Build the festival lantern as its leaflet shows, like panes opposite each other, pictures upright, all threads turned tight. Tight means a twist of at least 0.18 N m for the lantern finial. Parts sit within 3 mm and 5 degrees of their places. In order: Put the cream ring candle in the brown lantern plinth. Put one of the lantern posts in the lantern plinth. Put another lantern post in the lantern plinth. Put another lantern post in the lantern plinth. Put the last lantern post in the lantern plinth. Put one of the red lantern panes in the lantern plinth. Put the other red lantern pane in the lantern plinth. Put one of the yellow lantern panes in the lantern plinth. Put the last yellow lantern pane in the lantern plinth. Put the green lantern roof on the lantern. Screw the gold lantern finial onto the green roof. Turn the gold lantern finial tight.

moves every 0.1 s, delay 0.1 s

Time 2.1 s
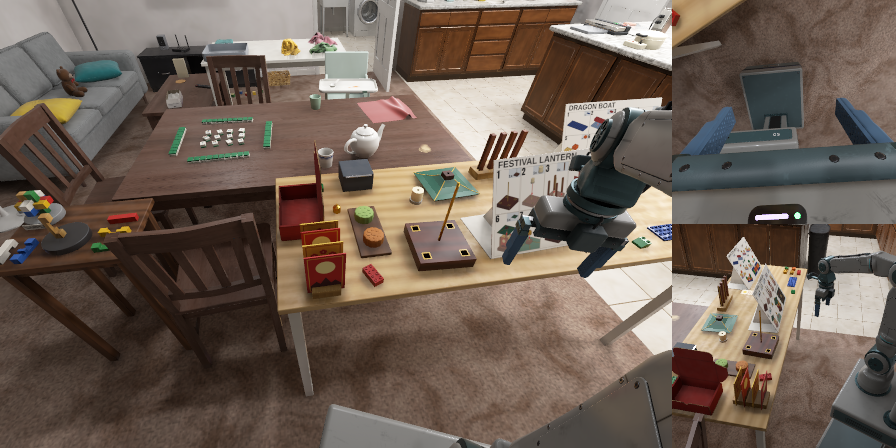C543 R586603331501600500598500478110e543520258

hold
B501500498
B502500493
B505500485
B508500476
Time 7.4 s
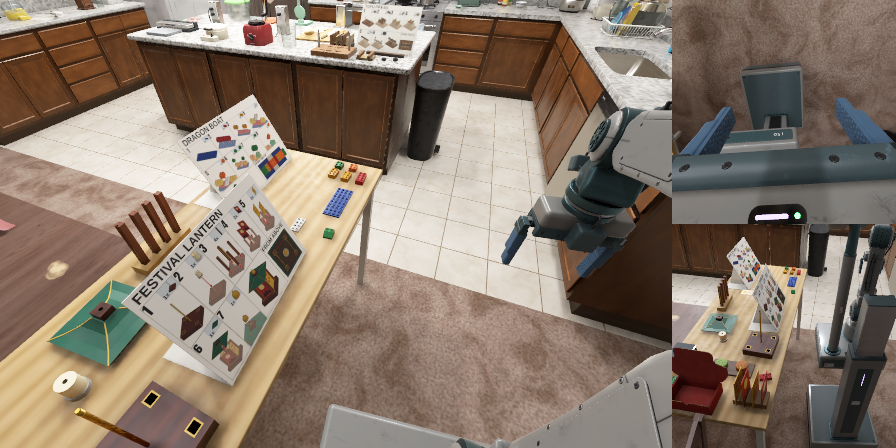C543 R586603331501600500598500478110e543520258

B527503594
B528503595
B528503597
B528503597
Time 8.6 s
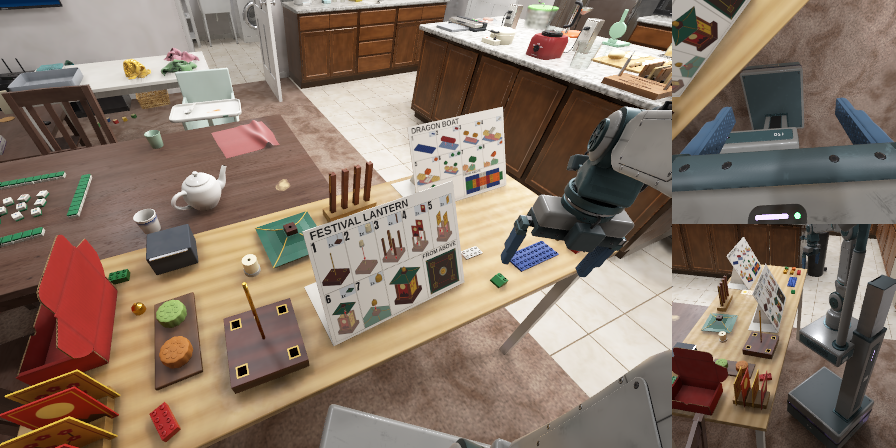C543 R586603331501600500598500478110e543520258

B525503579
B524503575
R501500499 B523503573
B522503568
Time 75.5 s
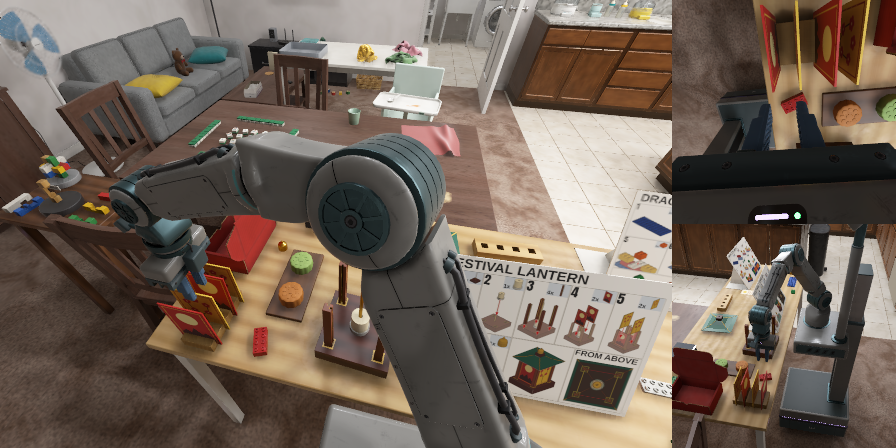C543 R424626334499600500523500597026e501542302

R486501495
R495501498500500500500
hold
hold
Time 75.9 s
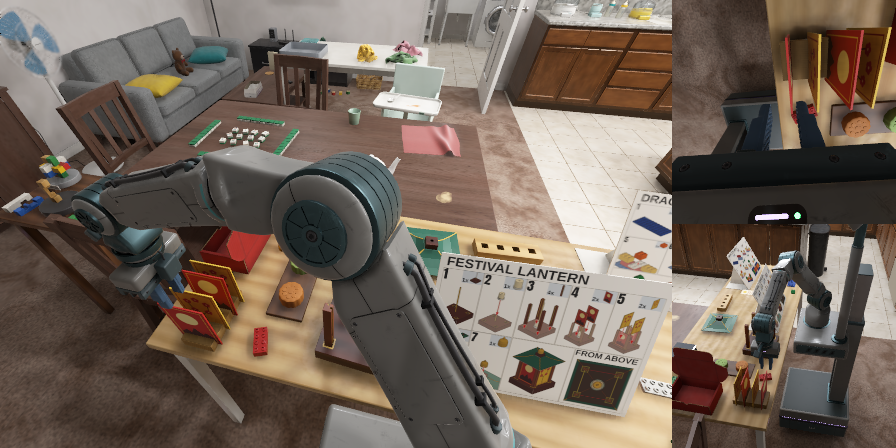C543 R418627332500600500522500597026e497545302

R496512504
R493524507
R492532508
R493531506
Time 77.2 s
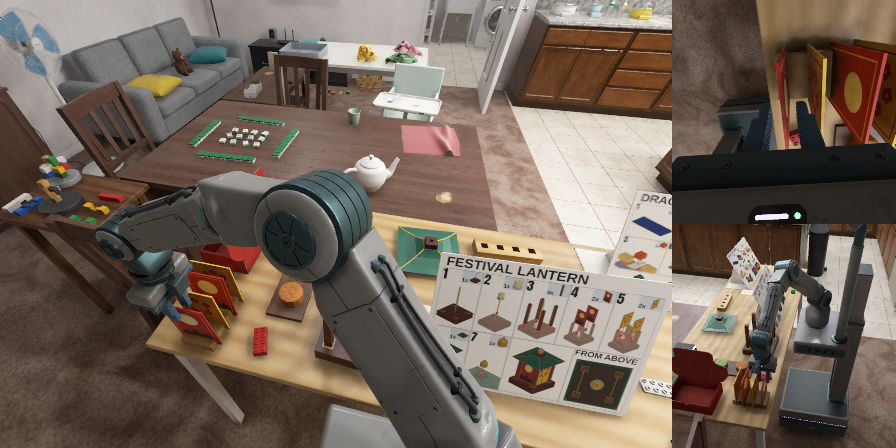C543 R415644335500600500521500598004e492552307

hold
hold
hold
R500487499
R501474499
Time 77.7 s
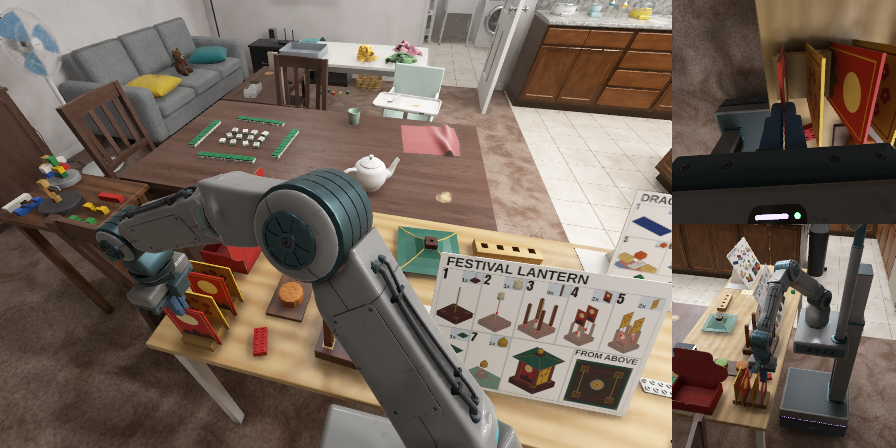C543 R415644335500600501521499598002e492552306

R506464497
R513462493
R526460488500501500500
R538461483
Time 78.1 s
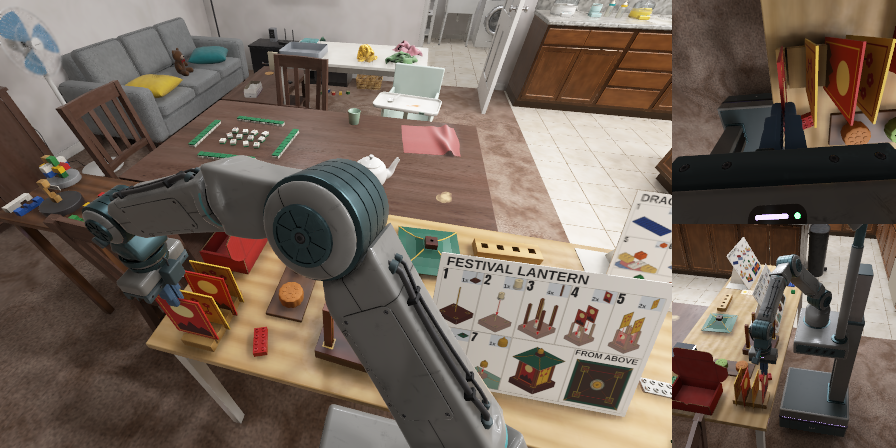C543 R419629333500600500522500598002e499543301

R546463481500501500500
R548465483500501500500
R550466485500502499500
R551467486
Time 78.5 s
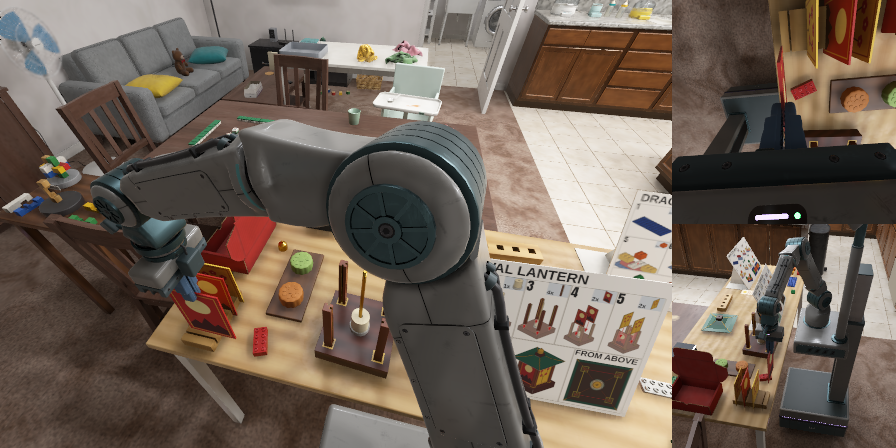C543 R437614326499600501523500597002e516529288

R552468488500501499500
R553469490500502500500
R555471493
R557473496499501499500
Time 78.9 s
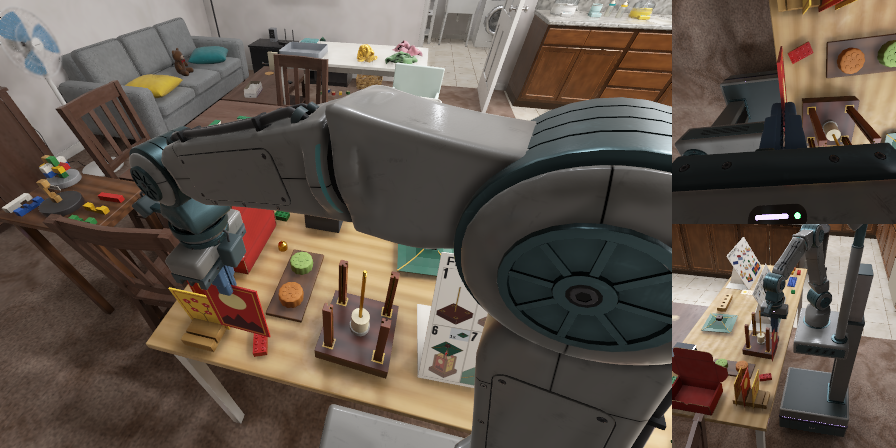C543 R459601321499600501526499597002e531522269

R558476499499501499500
R559479502500501499500
R560482504
R560486507
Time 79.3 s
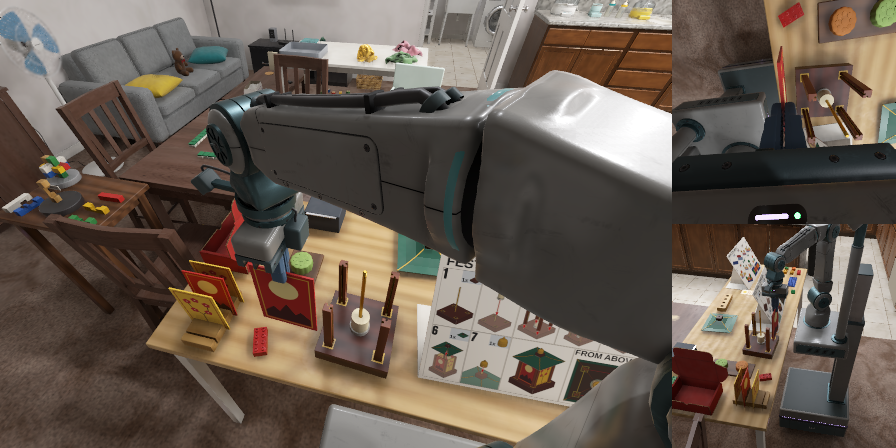C543 R483592321499600501527500596002e538520251

R558491510
R553496510
R536507507
R518516504
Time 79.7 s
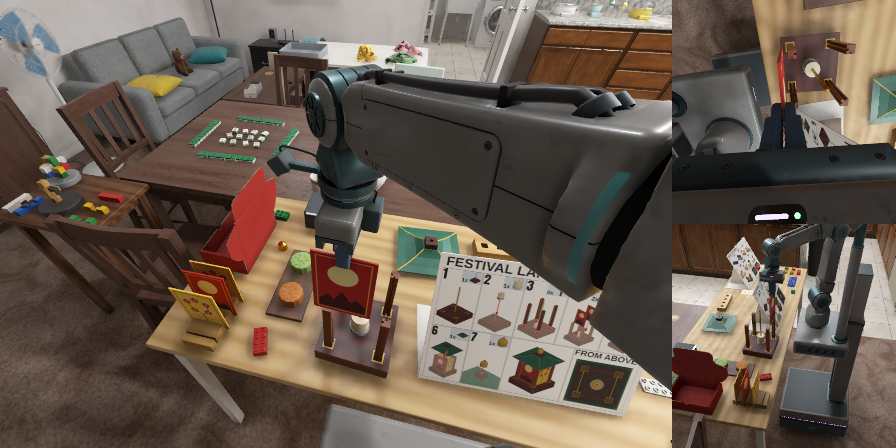C543 R505589324499600500527500596002e540521244

R505514502
hold
R501500500
hold
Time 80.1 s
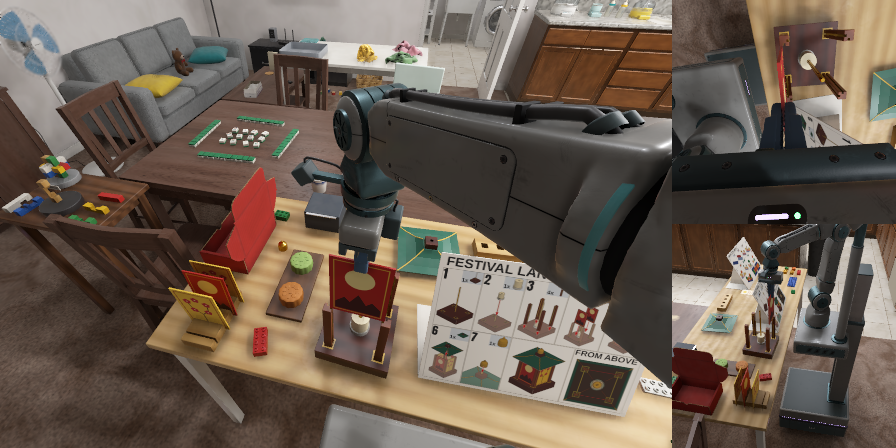C543 R507593324500600500527500596002e540521244

R500500501500501500500
R499503503
R499505505
R499504504
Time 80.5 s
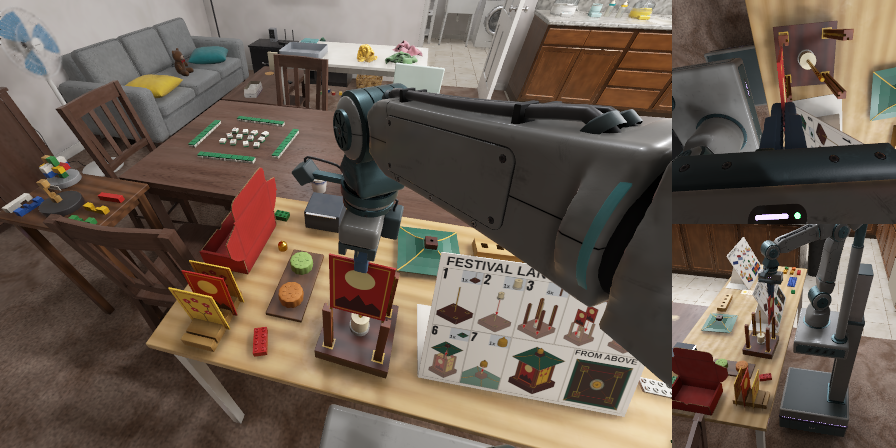C543 R507594325500600500528500596002e540521245

R500502502
hold
hold
R500502500
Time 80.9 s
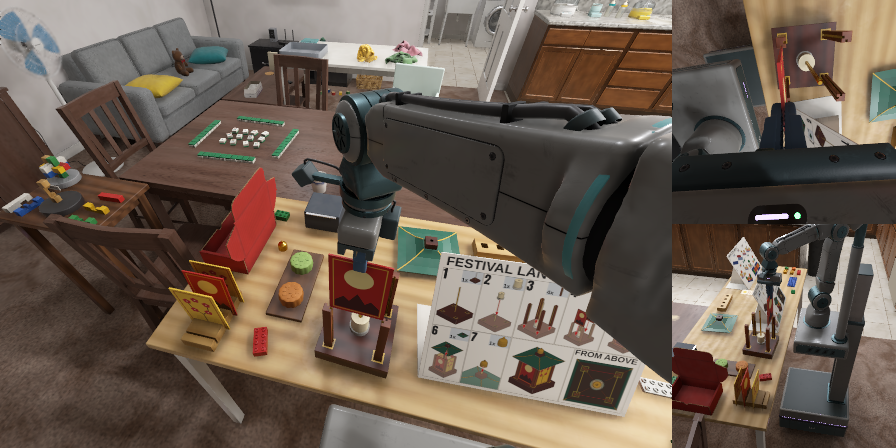C543 R507595326500600500528500596002e540521246

R500505500
R501506499
R501506499
R500506500
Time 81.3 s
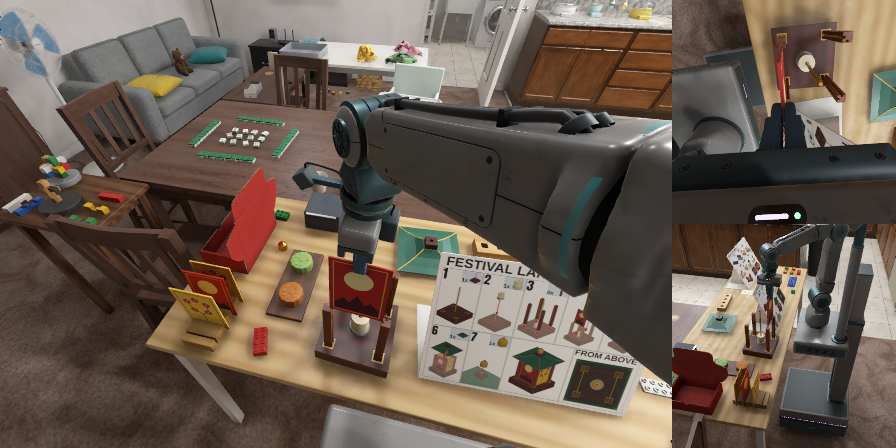C543 R507597326500600500528500596002e540521246

R500506501
R500504500
hold
hold
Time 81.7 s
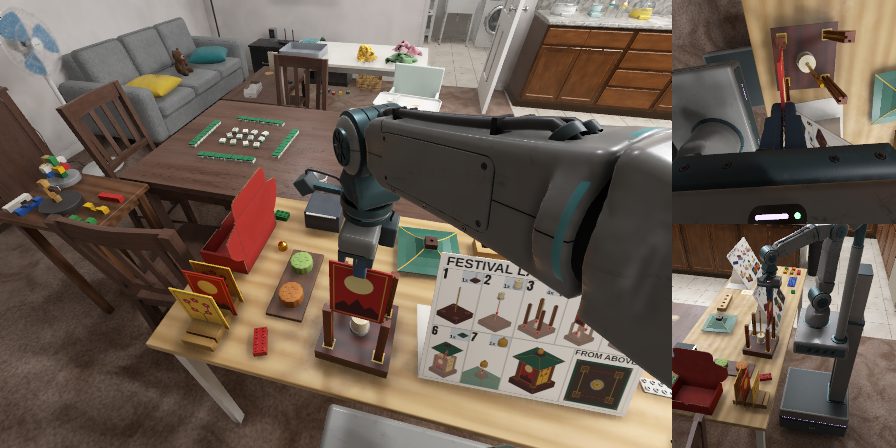C543 R507599326500600500528500596002e539521247

hold
R500511500
R500523500
R500533501
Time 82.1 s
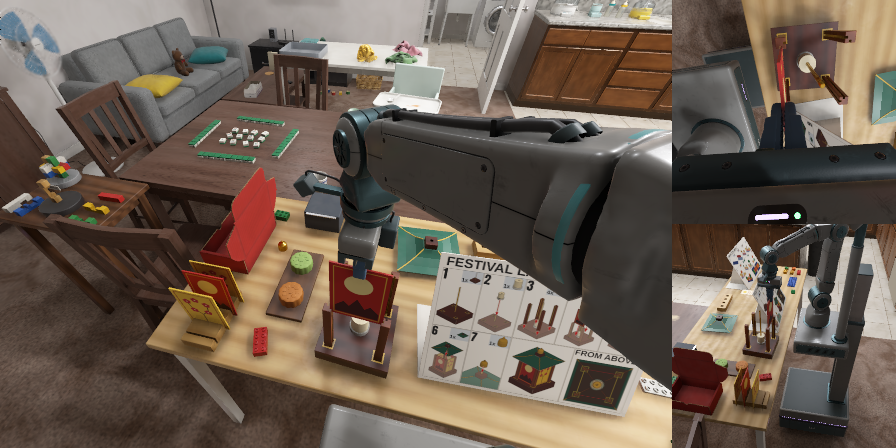C543 R507602326500600500528500596002e539521248

R500538501
R500540500
R500540500
R500539500
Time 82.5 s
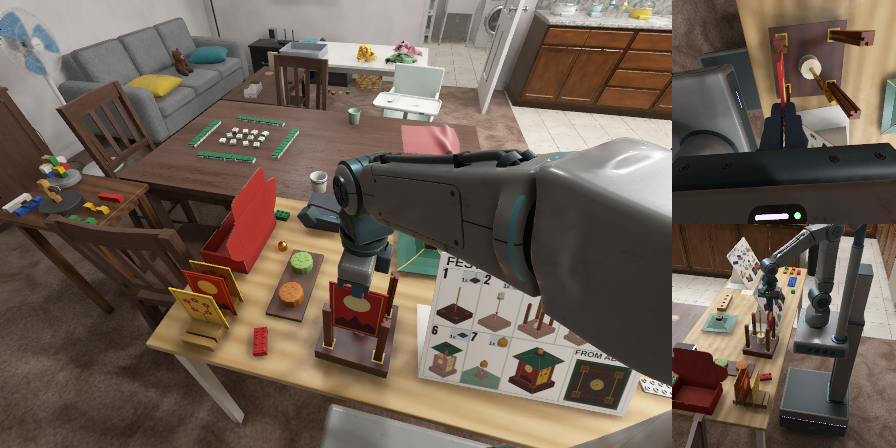C543 R507618326500600500528500596002e538520255

R500537500
R500530500
R500523500
R500517500
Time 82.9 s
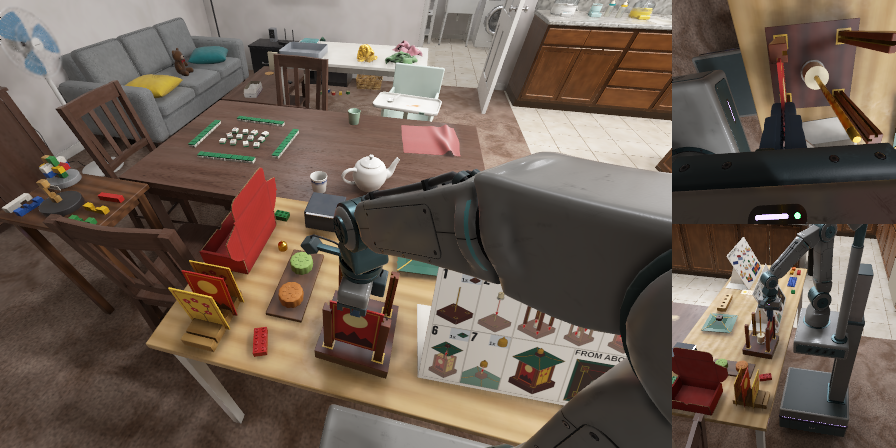C543 R507632326500600500528500596002e537521263

R500513500
R500506500
R500503500500501500500
R500503500
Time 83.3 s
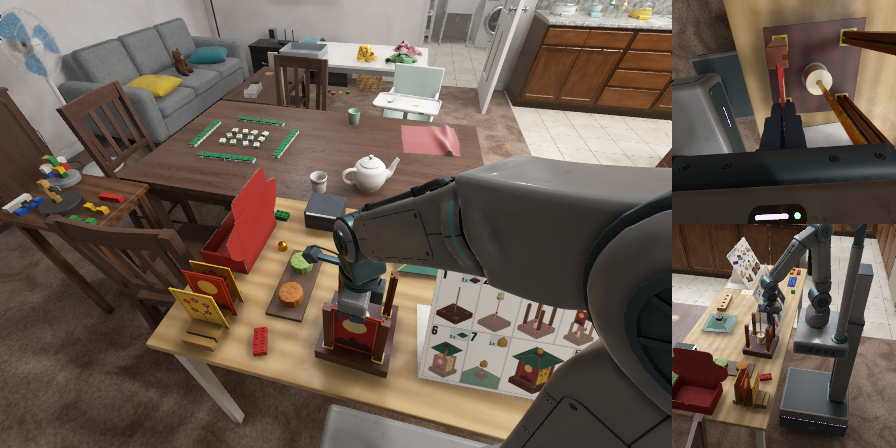C543 R507635326500600501528499596002e536521265

hold
R500503500500500500522
hold
hold
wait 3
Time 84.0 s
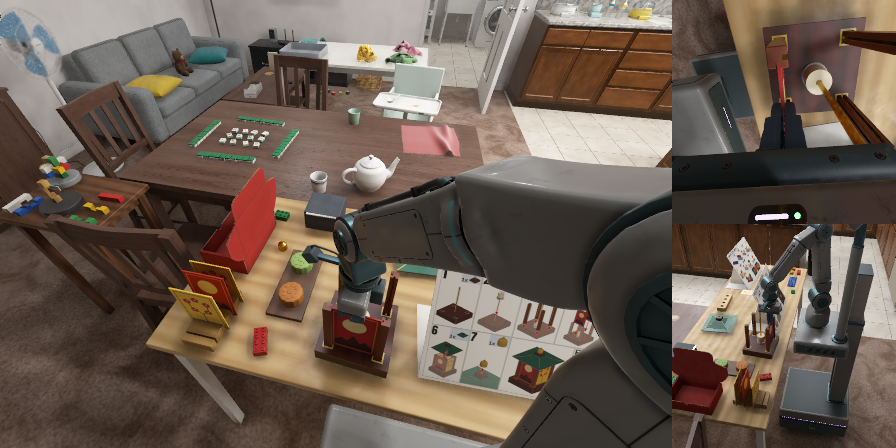C543 R507636326500600500528500596016e536521266

hold
hold
hold
hold
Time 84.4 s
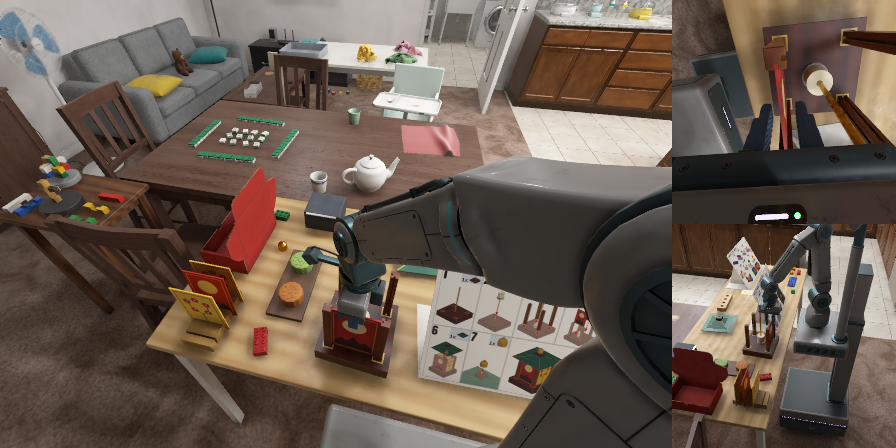C543 R507636326500600500528500596024e536521266

R500488500
R498475501
R485470504
R469473508500499500500
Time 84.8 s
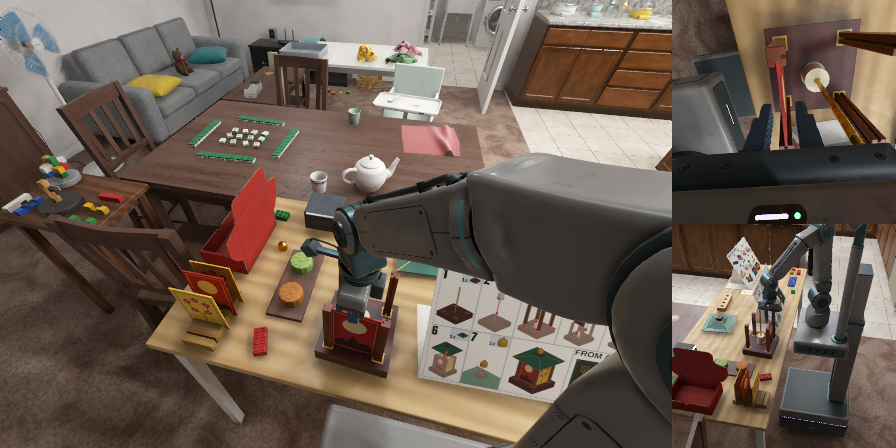C543 R505628327500600501528499596024e537521262

R454481514499498500500
R446488516499498500500
R442494518500498500500
R441497518500498501500
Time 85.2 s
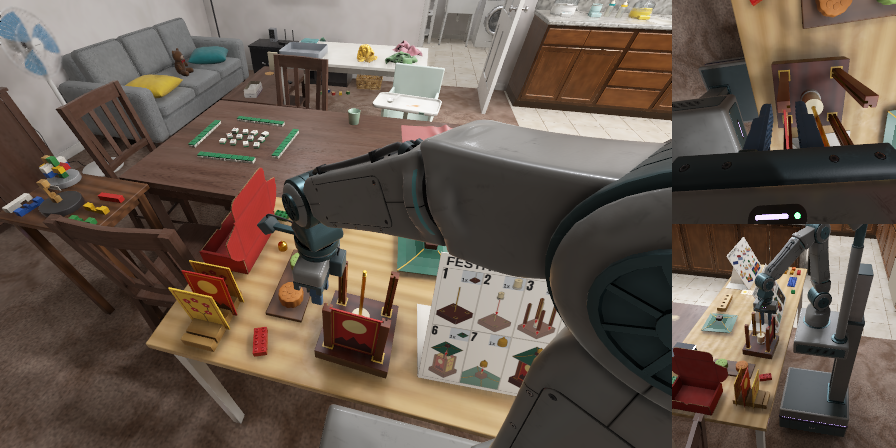C543 R484622333501600500526500597024e532522273

R441500518
R442503518
R442505519500499500500
R442507519e465522535
